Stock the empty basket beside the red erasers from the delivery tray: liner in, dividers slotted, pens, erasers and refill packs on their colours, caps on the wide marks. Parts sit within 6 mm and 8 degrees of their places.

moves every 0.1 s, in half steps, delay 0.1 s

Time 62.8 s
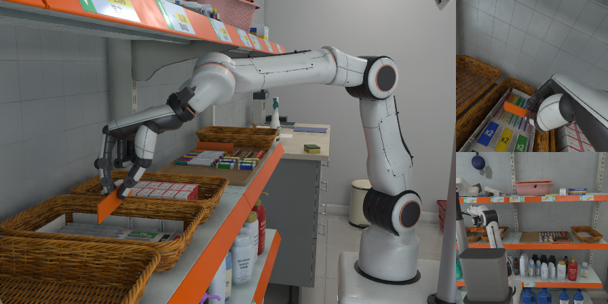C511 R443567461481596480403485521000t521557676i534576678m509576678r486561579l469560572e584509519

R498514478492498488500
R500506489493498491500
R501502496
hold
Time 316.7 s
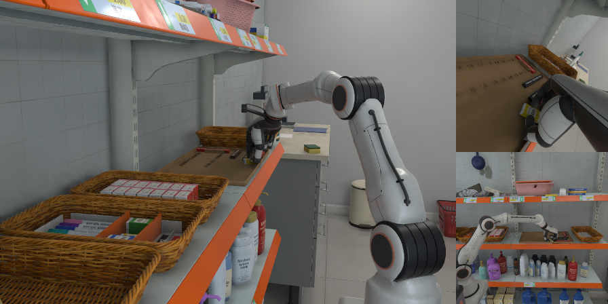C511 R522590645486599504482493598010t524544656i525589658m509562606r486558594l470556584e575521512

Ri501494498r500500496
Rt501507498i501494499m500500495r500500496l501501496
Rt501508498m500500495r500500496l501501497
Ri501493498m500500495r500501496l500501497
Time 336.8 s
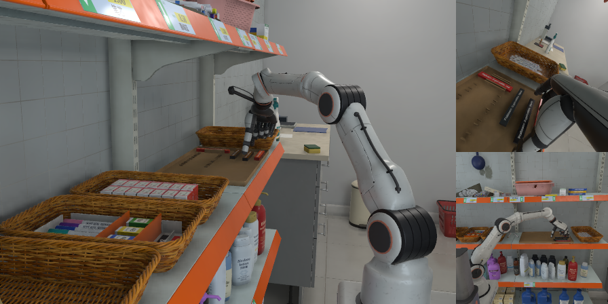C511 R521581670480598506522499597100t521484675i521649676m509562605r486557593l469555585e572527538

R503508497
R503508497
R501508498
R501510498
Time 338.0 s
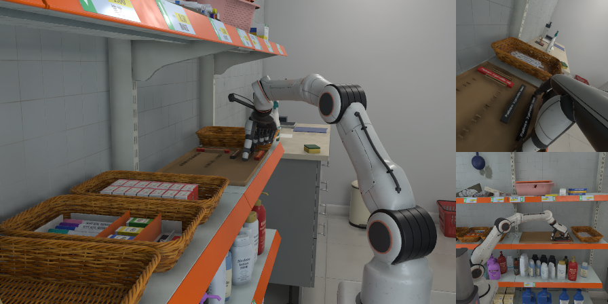C511 R521587670480598506522499597100t521484675i521649676m509562605r486557593l469555585e573527537

Rt500509501i500489502
Rt500503501i500495502
Rt500507502i500493502m500500498r500501498l501501498
Rt500510502i500493502m500500495r500500496l501501496
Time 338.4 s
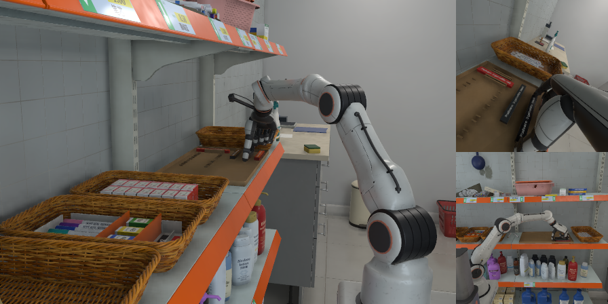C511 R521587670480598506522499597091t521490676i521644677m509562605r486557593l469555585e573527537

Ri500492502r500500496
Rt500508502m500500495r500500496l501501496
Rm500500496r500500496l501501497
Rm500500496r500501496l500501497
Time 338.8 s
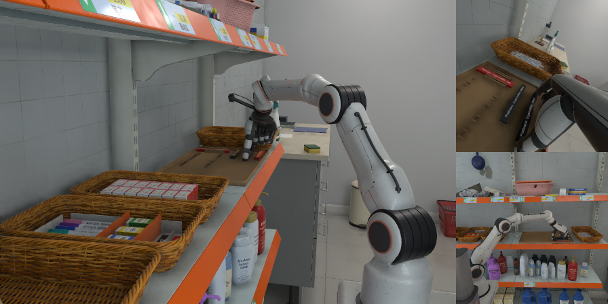C511 R521587670480598506522499597090t521491676i521644677m509562600r486557589l470556580e573527537

Rm500500496r500501496l500501497
R501494496m500500496r500501497l500501497
R500478494m500501496r500501497l500501497
R497462484
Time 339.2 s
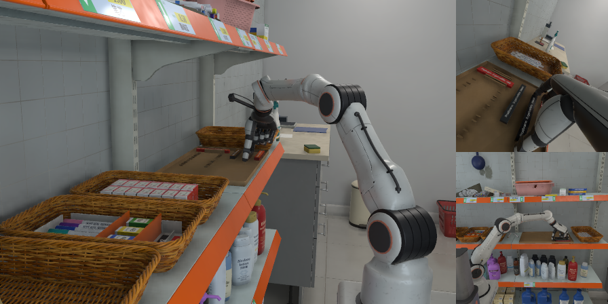C511 R521587670480598506522499597091t521491677i521644678m509562594r486558584l470558576e573527537

R491456456r499502498
R481462425498498499500
R477470404497498501500
R477476397497498501500
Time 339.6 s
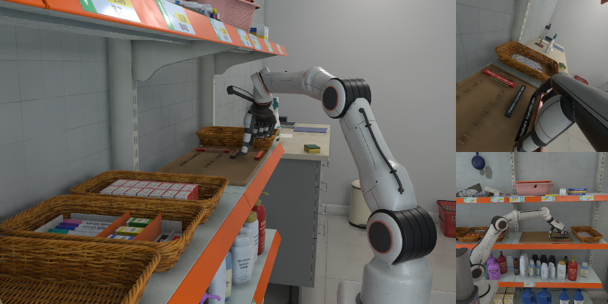C511 R519579661480598505522499598091t521491677i521644678m509563592r486560581l469559574e574521530

R477478391497498501500
R475480390499498504500
R475482390500498504500
R477484391500498504500
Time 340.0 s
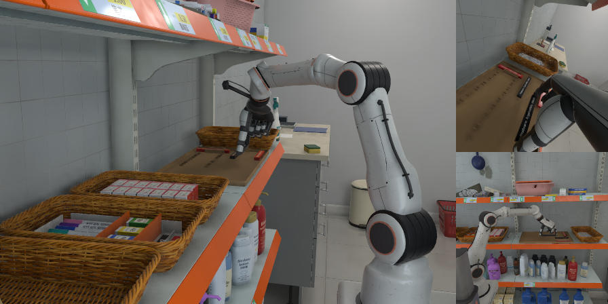C511 R513575639477597506521499598091t521491677i521644678m509563592r486560581l469559574e579511512

R477486391500498504500
R479488392500498504500
R478488389502496505500
R477488391502496505500
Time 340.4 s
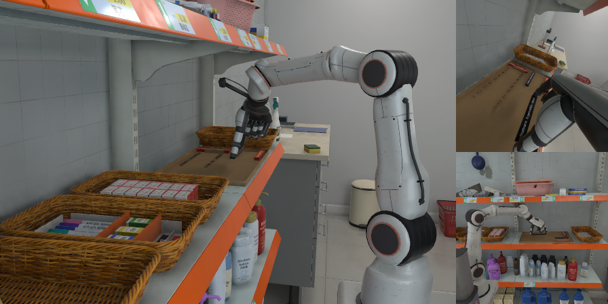C511 R508572616474596508520497598091t521491677i521644678m509563592r486560581l469559574e587506495

R477488391502498505500
R477488391502498505500
R476488393500496504500
R476488395500496504500
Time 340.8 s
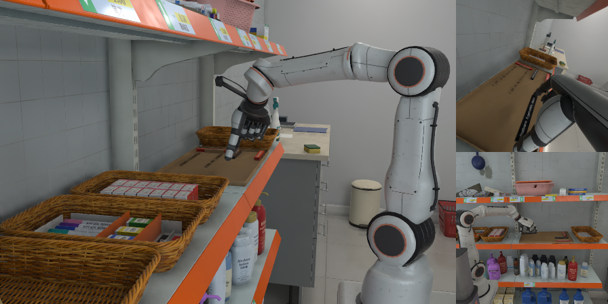C511 R503569593469594512519493598091t521491677i521644678m509563592r486560581l469559574e598505481

R476488395
R474486392499496502500
R474488394499496502500
R473490391499496504500
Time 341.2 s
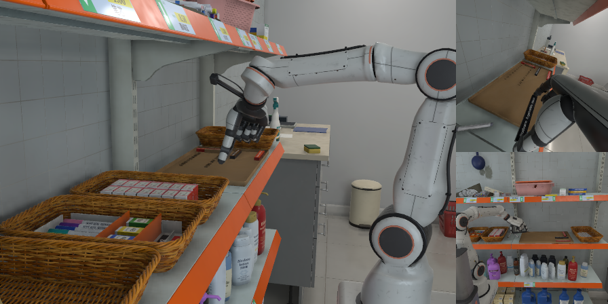C511 R498566570467593514517491598091t521491677i521644677m509563592r486560581l469559574e609506476

R472492393499498502500
R472492393500498500500
R470496393
R470498393498496499500
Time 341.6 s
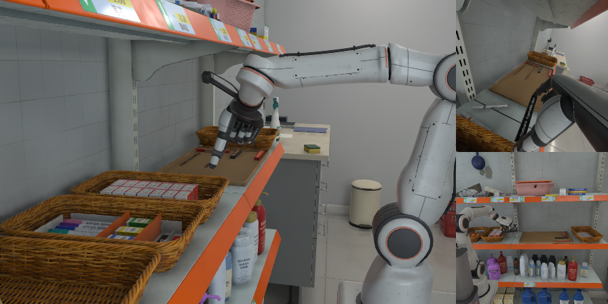C511 R492563547465592517517489598091t521491677i521644677m509563592r486560581l469559574e615507479

R469498394499498497500
R470498393499498497500
R467500394500498496500
R467502394500498496500
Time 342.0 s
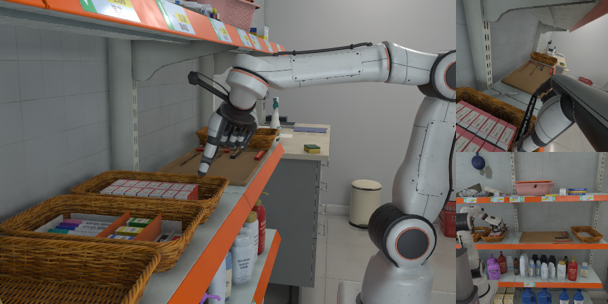C511 R486562523465592518516487598091t521491677i521644677m509563592r486560581l469559574e611507485

R467502394500498496500
R469502394500498496500
R470504393500500496500
R468504392498500495500
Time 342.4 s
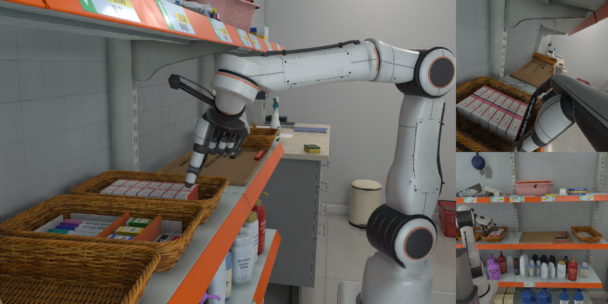C511 R480563500468593521515484597091t521491677i521644677m509563592r486560581l469559574e599505485

R467506394498500495500
R467508394498500493500
R469514396497500492500
R468516398492500493500
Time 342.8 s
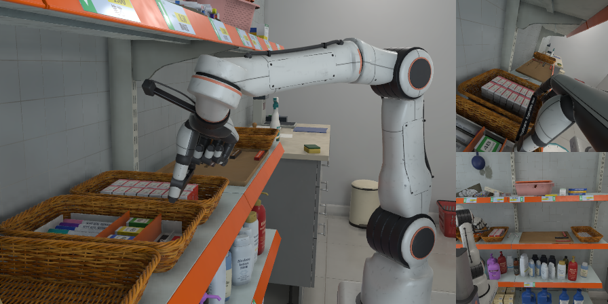C511 R474564477472594522516482597091t521491677i521644677m509563592r486560581l469559574e583506478

R468522403488502493500
R472524415486502492500
R479522437488502493500
R486518456489500496500
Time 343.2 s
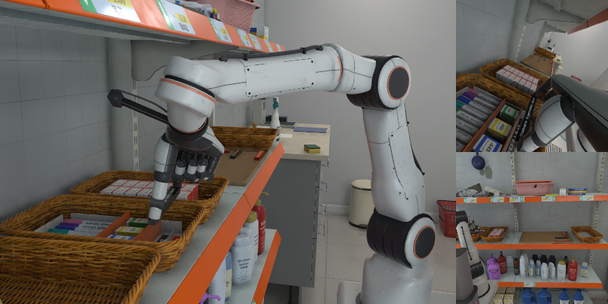C511 R468568456478596517517486598091t521491677i521644678m509563592r486560581l469559574e569511467

R493512474
R497506486494500500500
R498502493
hold
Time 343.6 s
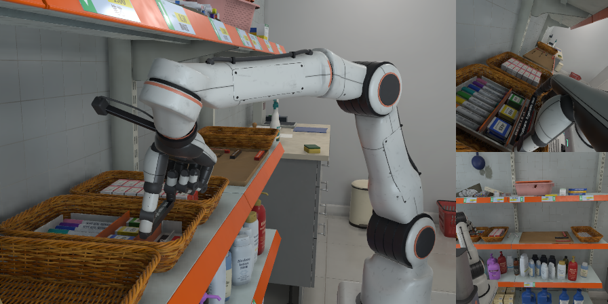C511 R466571449481597513518491598091t521491677i521644678m509563592r486560581l469559574e564513464

R502498501
hold
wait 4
R502500505
hold
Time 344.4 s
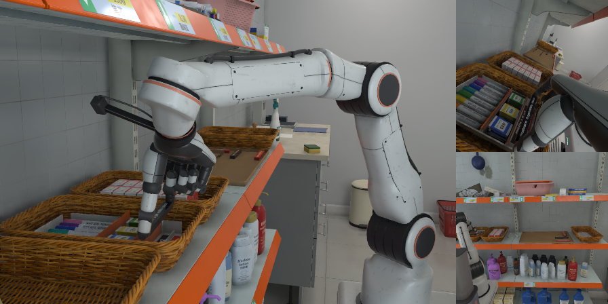C511 R465572449481597512518492598091t521491677i521644677m509563592r486560581l469559574e564513464

R503498503
hold
hold
R503500503499500504500
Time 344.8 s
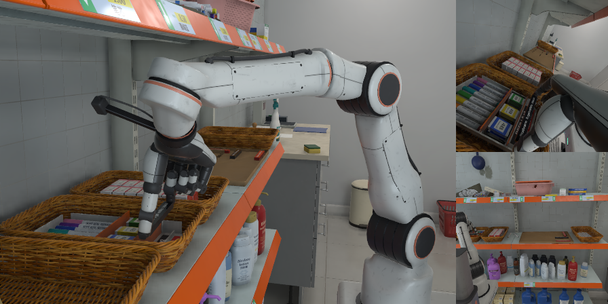C511 R466572449480597512518492598091t521491677i521644677m509563592r486560581l469559574e565513464

R503504503496500509500
R503506503498500512500
R504506501498500512500
R502504501497500514500
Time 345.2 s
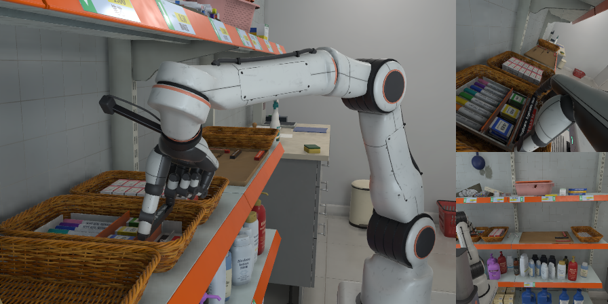C511 R465573449474596510518494598091t521491677i521644678m509563592r486560581l469559574e567512466

R501506503497500514500
R503510503496500509500
R503516503498500506500
R503516503499500504500
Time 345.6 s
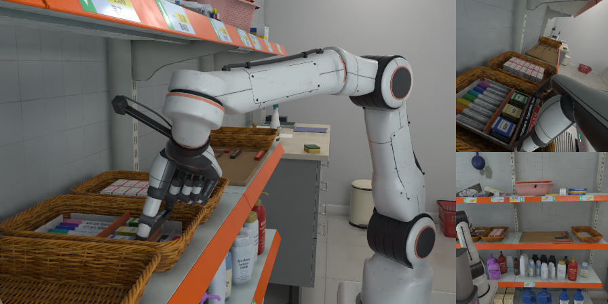C511 R465575449466594508519498598091t521491677i521644677m509563592r486560581l469559574e571510468

R502510501
R502504501
hold
hold
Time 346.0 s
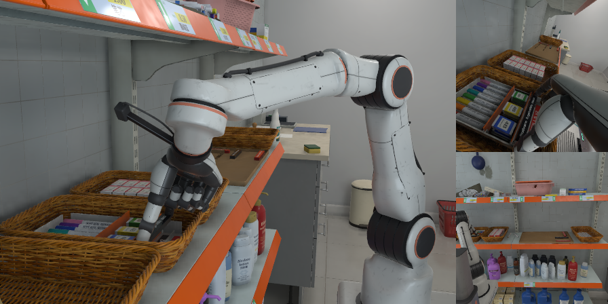C511 R465578449465593508519499598091t521491677i521644678m509563592r486560581l469559574e572510468

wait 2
R501498503499500497500
R500498504498500495500
R500498504498500493500
R499498504498498493500
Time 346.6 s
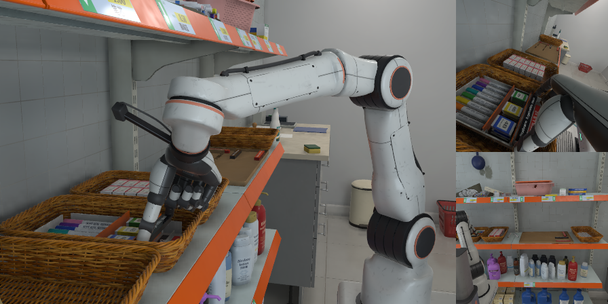C511 R465578449468594507519499598091t521491677i521644677m509563592r486560581l469559574e571510468

R499498504498500493500
R500498504498500493500
R500498504498500493500
R500498504498500493500
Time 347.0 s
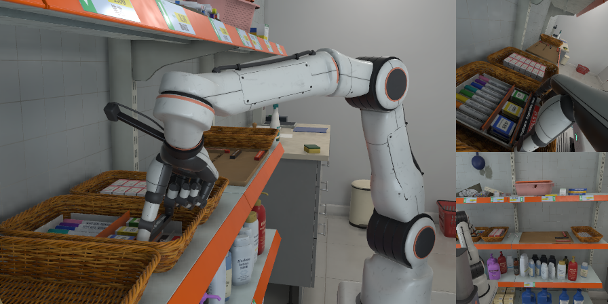C511 R465578450473596506518499598091t521491677i521644677m509563592r486560581l469559574e569511467

R499498504500500494500
R500500504500500496500
R501500503499500497500
Rt500506501i500495502
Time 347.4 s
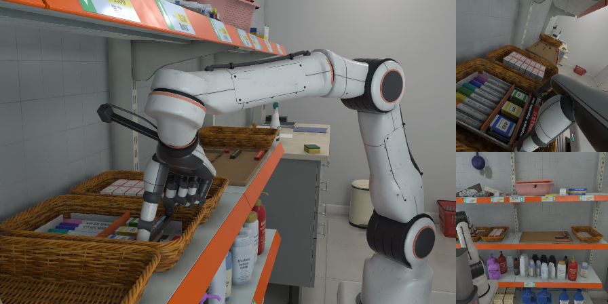C511 R465578450477597505518499598091t521491677i521644677m509563592r486560581l469559574e567512467

Rt500502500i500498500
Rt500499500i500501500
Rt500499500
Rt500498500i500501500
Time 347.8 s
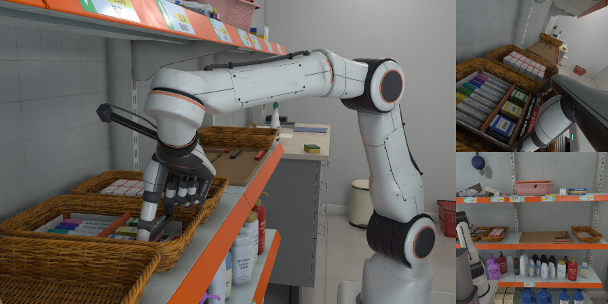C511 R465578450478597505518499598093t521490676i521646677m509563592r486560581l469559574e567512467

Rt500497499i500502499m500500501r500500501l500500501
Rt500495499i500504499m500499507r500498506l500499502
Rm500499510r500499506l501496505
Rm500500509r500499503l501497505
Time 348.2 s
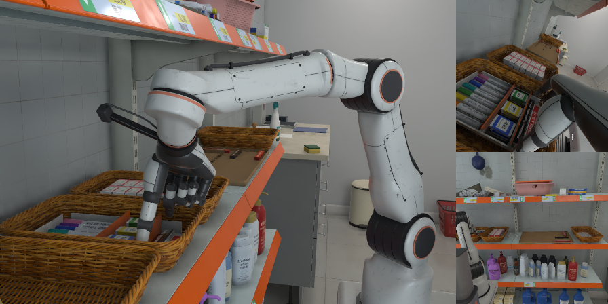C511 R465578450478597505518499598097t521486675i521647677m509562596r486558585l469558576e567512467

Rm500500506r500500503l501499503
Rm500500504r500500503l501500502
Ri500499500r500500503l501500502
Rr500500503l500500502
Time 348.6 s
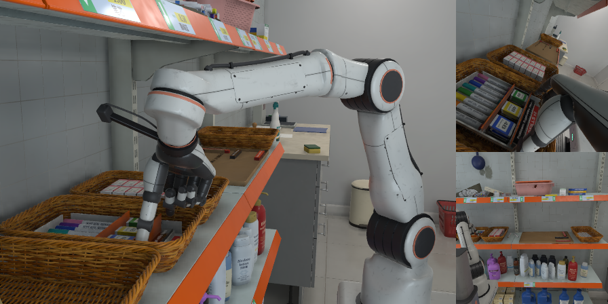C511 R465578450478597505518499598100t521484675i521649676m509562605r486558589l470555581e567512467

Rr500500503l500500503
hold
Rr500499502l501500502
hold
hold
